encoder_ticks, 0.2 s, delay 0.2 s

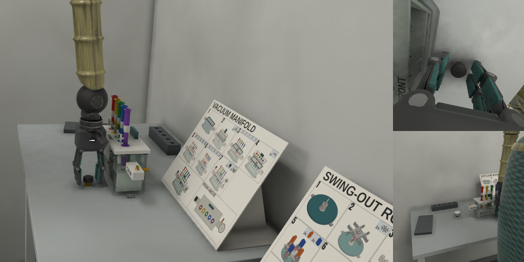R joints 135 4 -3 128 -6 -7 99, 552 -266 30, -1 0 -100, -99 14 1, 46. Torso joints 699. Camera 124 -1520 576, 51 82 -28, 86 -50 10
3578,2092,2010,3507,1984,1974,3171,46,699

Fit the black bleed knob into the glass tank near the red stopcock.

3578,2099,2010,3506,1982,1972,3168,20,699
